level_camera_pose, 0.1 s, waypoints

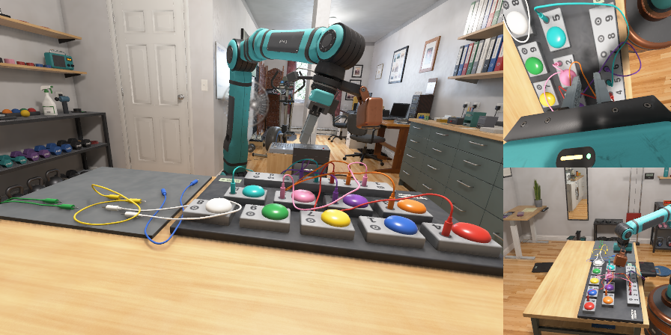R 142 105 633, -27 96 5, 17 -1 99, 25. Base. Camera 289, 1 29 96, 100 -3 0
R536526408473596505517499599025 B500500500

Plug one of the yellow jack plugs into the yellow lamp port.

R515526406491600502517499598025
